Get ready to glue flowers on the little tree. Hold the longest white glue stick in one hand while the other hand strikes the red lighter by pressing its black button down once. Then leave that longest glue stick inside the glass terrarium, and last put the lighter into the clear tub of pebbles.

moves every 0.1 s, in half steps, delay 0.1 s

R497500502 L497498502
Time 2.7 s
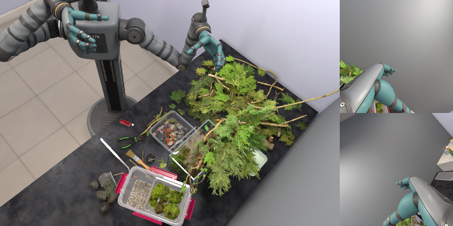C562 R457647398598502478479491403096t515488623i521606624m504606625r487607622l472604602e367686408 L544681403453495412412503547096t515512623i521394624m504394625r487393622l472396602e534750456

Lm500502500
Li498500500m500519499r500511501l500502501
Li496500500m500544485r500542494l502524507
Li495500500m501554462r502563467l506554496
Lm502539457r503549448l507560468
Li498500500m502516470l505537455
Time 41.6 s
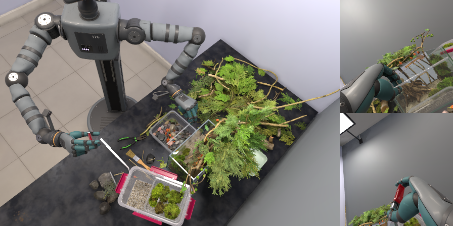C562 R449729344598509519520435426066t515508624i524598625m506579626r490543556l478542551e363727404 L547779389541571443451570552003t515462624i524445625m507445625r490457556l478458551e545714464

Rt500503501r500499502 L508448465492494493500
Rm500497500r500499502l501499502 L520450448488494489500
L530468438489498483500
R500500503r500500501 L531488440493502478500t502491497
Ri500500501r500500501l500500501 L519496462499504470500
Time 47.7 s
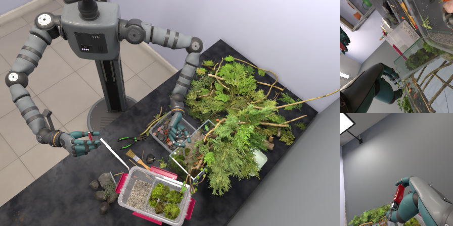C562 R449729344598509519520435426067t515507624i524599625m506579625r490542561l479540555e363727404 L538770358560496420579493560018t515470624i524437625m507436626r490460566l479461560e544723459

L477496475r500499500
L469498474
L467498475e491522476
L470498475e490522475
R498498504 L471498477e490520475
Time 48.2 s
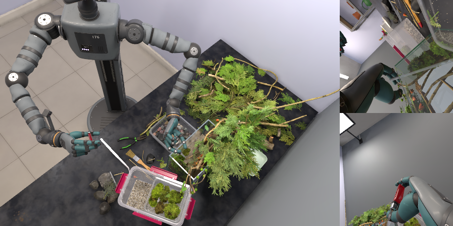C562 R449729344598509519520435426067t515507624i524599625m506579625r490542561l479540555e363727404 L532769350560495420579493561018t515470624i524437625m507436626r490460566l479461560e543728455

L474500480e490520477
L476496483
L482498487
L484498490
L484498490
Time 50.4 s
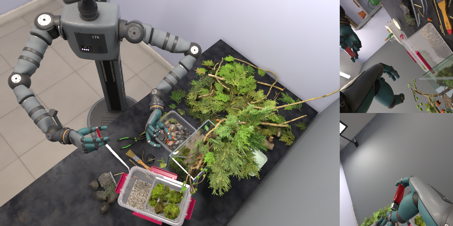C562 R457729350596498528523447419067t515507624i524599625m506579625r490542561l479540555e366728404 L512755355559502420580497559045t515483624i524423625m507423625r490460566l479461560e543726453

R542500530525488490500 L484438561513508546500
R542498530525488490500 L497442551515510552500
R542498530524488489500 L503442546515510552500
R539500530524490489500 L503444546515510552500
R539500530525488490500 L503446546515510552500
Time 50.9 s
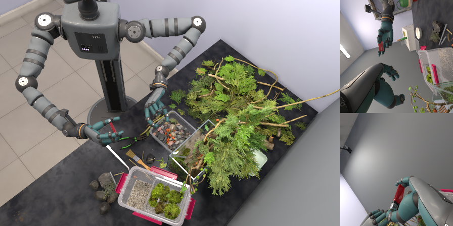C562 R469728357591481537529465411067t515507624i524599625m506579625r490542561l479540555e371732403 L509740370544537418580526554046t515484624i524423625m507422625r490460566l479461560e545704470

R539500530524488491500 L506448546517508550500
R542500530524488491500 L508448545517508550500
R543500532525488490500 L508448545515510552500
R540498532525488490500 L508450545515510552500
R540498532524488489500 L505450545517510550500
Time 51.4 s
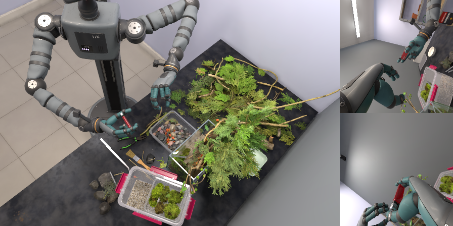C562 R481728366584464540537484408067t515507624i524599625m506579625r490542561l479540555e378736403 L510727382512563423565554554046t515484624i524423625m507422625r490460566l479461560e538697493

R540500532524488489500 L504450543517510550500
R542500530525488490500 L505454542515508547500
R540500532525488490500 L505462535511508540500
R540498532525488490500 L503472526510506528500
R540500532524490491500 L500484513505504516500
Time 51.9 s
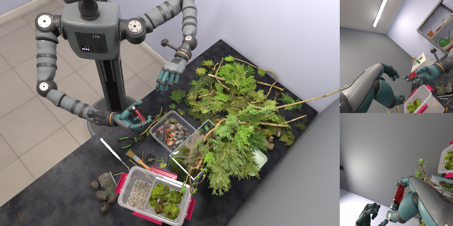C562 R492727374575446539547501412067t515507624i524599625m506579625r490542561l479540555e388741405 L510716393477570433543569558046t515484624i524423625m507422625r490460566l479461560e532699503

R540498532524490491500 L497496505
R540500532525488490500 L497500502500500500500
R540498532524488489500
R535498528521490491500
R526498523516492495500
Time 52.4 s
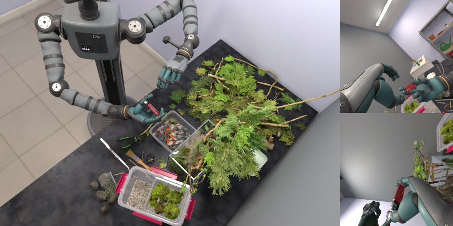C562 R504727381565431532557516419067t515507624i524599625m506579625r490542561l479540555e398745409 L510714394473570434540570559046t515484624i524423625m507422625r490460566l479461560e532698504

R513500513
R502500506502498499500
hold
R497496502500500500500
hold
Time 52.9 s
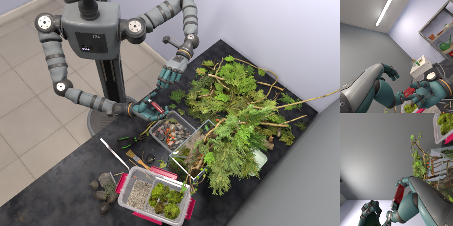C562 R507727383563428530560520422067t515507624i524599625m506579625r490542561l479540555e402746410 L510715394473570434540570559046t515484624i524423625m507422625r490460566l479461560e532698504

R497498502
hold
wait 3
L496512488
L493526475
L492534468
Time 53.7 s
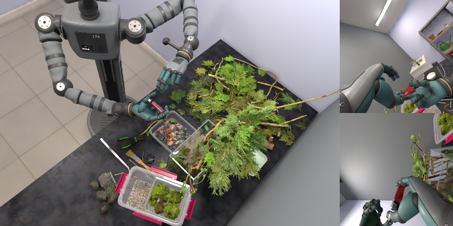C562 R507726383563428530560520422067t515507624i524599625m506579625r490542561l479540555e402746410 L510716392473570434540570559046t515484624i524423625m507422625r490460566l479461560e533699503

L491534466500500503500
L488530472
L485526478
L483522485
L481518489
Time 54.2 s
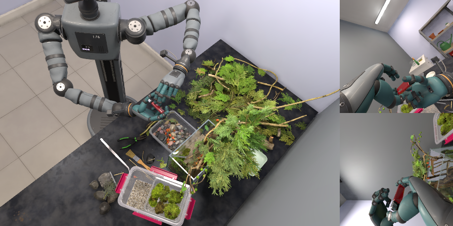C562 R507727383563428530560520422067t515507624i524599625m506579625r490542561l479540555e402746410 L508725383472570434539571559046t515484624i524423625m507422625r490460566l479461560e539703494

L483516491
L484514492
L490508497
L496502501
hold
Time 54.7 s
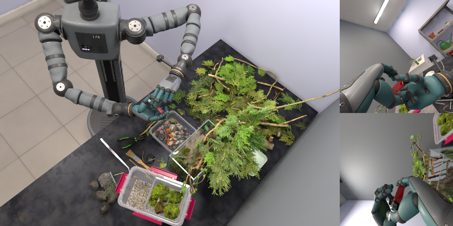C562 R507727383563428530560520422067t515507624i524599625m506579625r490542561l479540555e402746410 L504729381472570434539571559047t515484624i524423625m507422625r490460566l479461560e540706490

hold
Lt500499500i500503500m500503500
Li500505500m500505500
Li500505500m500505500
Li500505500m500505500
Li500505500m500505500
Li500505500m500505500
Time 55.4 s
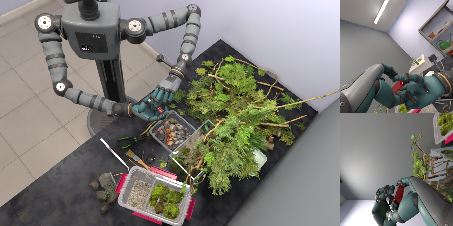C562 R507727383563428530560520422067t515507624i524599625m506579625r490542561l479540555e402746410 L504729381472570434539571559041t515484624i524429625m507428625r490460566l479461560e540706490

Li500505500m500505500
Li500505500m500505500
R498498504 Li500505500m500505500
Li500506500m500501500
Lt500494500i500501499m500501499l500500499
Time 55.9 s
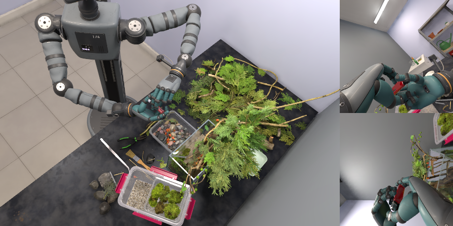C562 R507727383563428530560520422067t515507624i524599625m506579625r490542561l479540555e402746410 L504729381472570434539571559034t515484624i524436626m507435626r490460566l479461560e540706490

Lt501489499i499502499m500503498r500500498l500500498
Li499503498r500500497l500500497
Lt501489499i499505499m499505499r500500497
Lt501491499i499506499m499505499r500500497l501499497
Lt500494499i499506499m500506499r500500497
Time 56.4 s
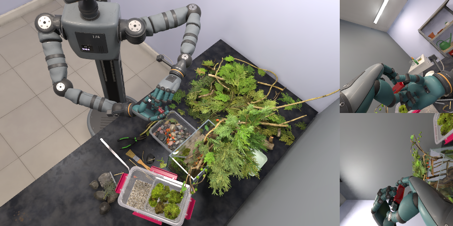C562 R507727383563428530560520422067t515507624i524599625m506579625r490542561l479540555e402746410 L504729381472570434539571559023t515476624i523438625m506437625r490460563l479461557e540705490

Lt500493498i499507498m500507498r500500497l501499498
Lt501491498m500507498l500499498
Lt501490498i499508498m499508497r500499498l500500498
Lt501489498r500499498l500500498
Lr500499498l500499498
Rt501502501m500498500 Lm500508497r500499498
Rt500501500i500499500m500499500 Ll500499499
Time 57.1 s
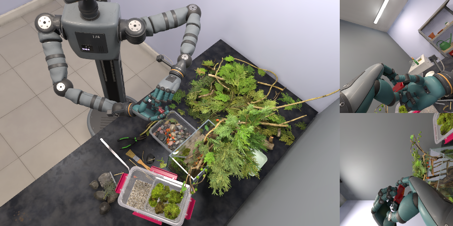C562 R507727383563428530560520422067t515507624i524599625m506579625r490542561l479540555e402746410 L504729381472570434539571558020t515474624i523439625m506439625r490459558l478459552e540706490

Rt500500499i500501500m500501500
Rt500499500i500502500m500501500 Lr499499499
Rt500498500i500503500m500502500
Rt500497500i500502500m500503500
Rt501493500i500503500m500507500r500500501l500500501
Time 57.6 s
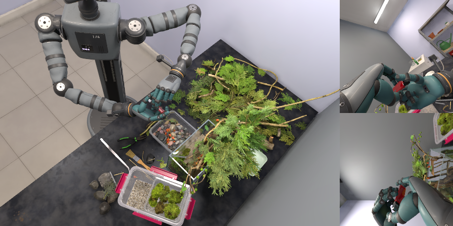C562 R507727383563428530560520422073t514505624i524603625m506581625r490542561l479540555e402746410 L504729381472570434539571559020t516474624i523440625m506440625r490458556l478458551e540706490

Rt501489500i500504499m500517500r500499503l500500502 L497498502
Rt501486499m500522500r500498503l500499503
Rt500490499i500502499r500499504
Ri500499500m501508499l500499502
Rr500500503
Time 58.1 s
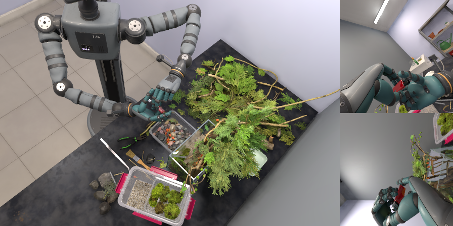C562 R507727383563428530560520422096t515489623i524607624m506605626r490540564l479539558e402746410 L504729381472570434539571559020t515474624i523440625m506440625r490458556l478458551e540706490

Rr500500503l500500501
hold
hold
Rr499500501
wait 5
Rr501501500
hold
hold
hold
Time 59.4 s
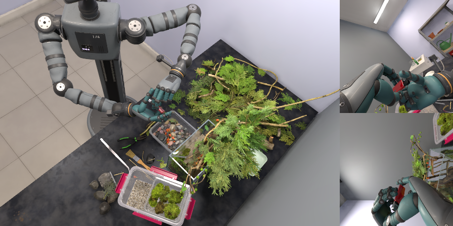C562 R507727383563428530560520422096t515488623i524606624m507606625r490540566l478539559e402746410 L504729381472570434539571559019t515474624i523440625m506440625r490458556l478458551e540706490

R485512497 L510484513
R473526491 L525476521500500497500
R464536487r500500499 L540500525504504489500
R464538487e487514506 L545534521508510481500
R462542484e488518507 L544564511513514477500
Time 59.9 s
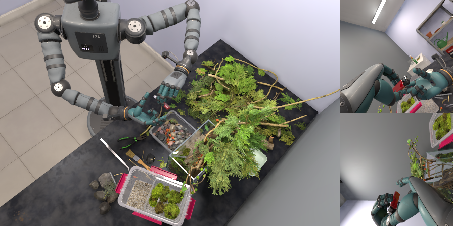C562 R501733381563428530560520422096t515488623i524606624m507606625r490541566l478539559e399747410 L511729385475573436545567559020t516475624i523440625m506440625r490458556l478458551e539703494

R462540484 L538580506513514474500
R464536487 L534586504514514473500
R470530491e495514509 L532584502514514473500
R482516496e502514509 L532584502513514474500
R493504501 L532586505512514473500
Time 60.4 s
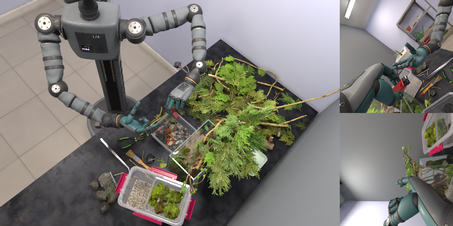C562 R493743376563428530560520422096t515488623i524606624m507606625r490541566l478539559e395751411 L522751386485585449566546559020t516475624i523440625m506440625r490458556l478458551e541702487

L532588505513514472500
L534586504514516473500
L532584502513514474500
L531584504513514474500
L531584504513514474500
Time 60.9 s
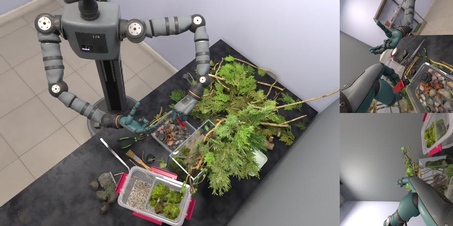C562 R493743376563428530560520422096t515488623i524606624m507606625r490541566l478539559e395752412 L533776387501592461583521552020t516475624i523440625m506440625r490458556l478458551e544706475

L528578503511512476500
L522562503509510480500
L517546505506508485500
L508524504503504490500
hold
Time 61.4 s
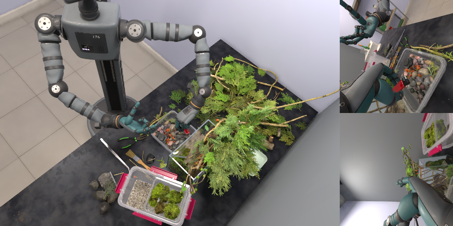C562 R493743376563428530560520422096t515488623i524606624m507606625r490541566l478539559e395752412 L540794388514594469590501544020t516475624i523440625m506440625r490458556l478458551e545712465

hold
hold
L498500501
L498520501
L497540502
L497548502
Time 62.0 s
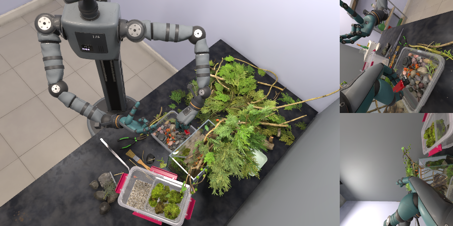C562 R493743376563428530560520422096t515488623i524606624m507606625r490541566l478539559e395752412 L540796388515594469590500544020t516475624i523440625m506440625r490458556l478458551e545713464

L500546503
L498538501
L497532502
L497528502
L498524504
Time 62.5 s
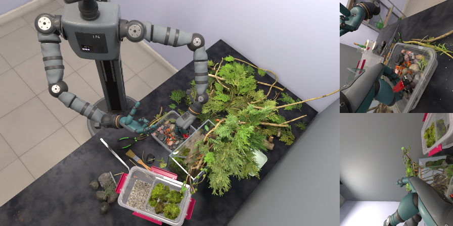C562 R493743376563428530560520422096t515488623i524606624m507606625r490541566l478539559e395752412 L540808388515594469590500544020t516475624i523440625m506440625r490458556l478458551e545719459

L497514502
hold
hold
hold
Lt500493499i500504499m500503499
Lt500499500i500501500m500501500
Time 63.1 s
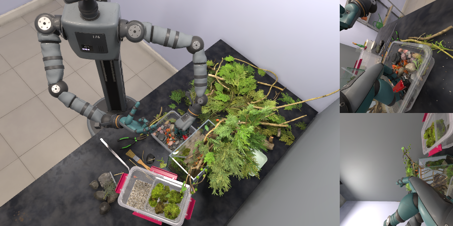C562 R493743376563428530560520422096t515488623i524606624m507606625r490541566l478539559e395752412 L540812388515594469590500544020t516475624i523440625m506440625r490458556l478458551e545721458

Lt500501500i500499500m500499500
Lt500501500i500498500m500498500
Lt500501500i500497500m500498500
Lt500502500i500497500m500497500
Lt500505500i500491500m500491500r500502502l500501502
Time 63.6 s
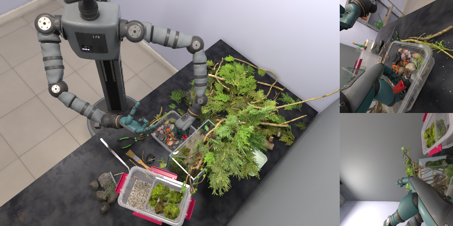C562 R493743376563428530560520422096t515488623i524606624m507606625r490541566l478539559e395752412 L540812388515594469590500544024t515477624i524438626m506438625r490458556l478458551e545721458

Lt500503500r500501504l500501503
Lt499500500
Lt500497500r500501506l501501505
hold
Lr500501505l501501504
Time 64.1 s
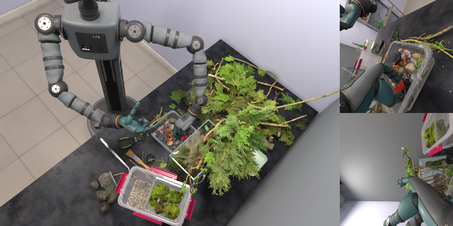C562 R493743376563428530560520422096t515488623i524606624m507606625r490541566l478539559e395752412 L540812388515594469590500544035t515479624i524429626m507429625r490459561l478460555e545721458

Lr500500502
hold
L498488501
L498468501
L495444504500500500500
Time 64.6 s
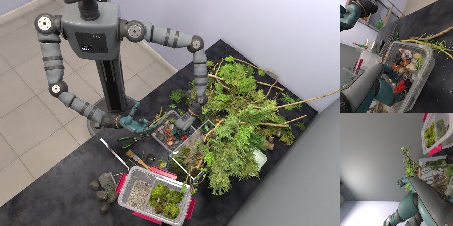C562 R493743376563428530560520422096t515488623i524606624m507606625r490541566l478539559e395752412 L540810388515594469590500544034t515477624i524429626m507429625r490460566l479461559e545720458

L490422510r500500501
L481412521
L471412531e499456554
L463416537e495462558
L460422540
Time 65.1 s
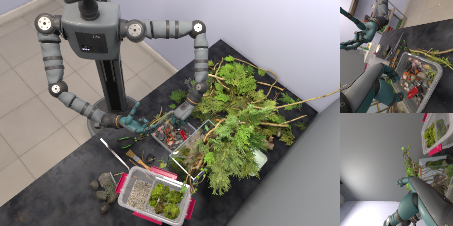C562 R493743376563428530560520422096t515488623i524606624m507606625r490541566l478539559e395752412 L536789393515594469590500544034t515477624i524429626m507429625r490460566l479461559e545709469

L461432538
L469448532
L479464522
L490484510
L497496502
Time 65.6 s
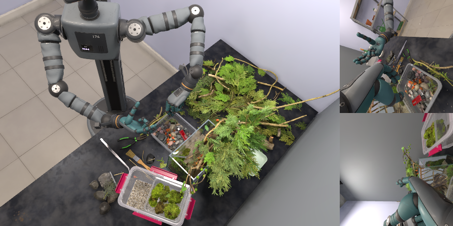C562 R493743376563428530560520422096t515488623i524606624m507606625r490541566l478539559e395752412 L528774401515594469590500544034t515477624i524429626m507429625r490460566l479461559e542699482

hold
hold
hold
hold
hold
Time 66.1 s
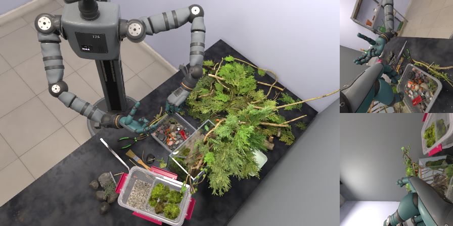C562 R493743376563428530560520422096t515488623i524606624m507606625r490541566l478539559e395752412 L528774400515594469590500544034t515477624i524429626m507429625r490460566l479461559e542699482

hold
hold
hold
hold
hold
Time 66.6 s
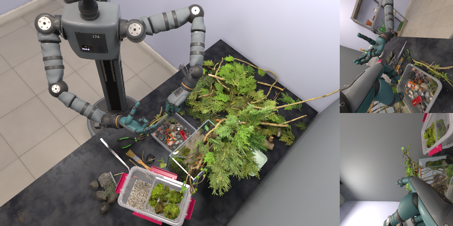C562 R493743376563428530560520422096t515488623i524606624m507606625r490541566l478539559e395752412 L528774400515594469590500544034t515477624i524429626m507429625r490460566l479461559e542699482

done
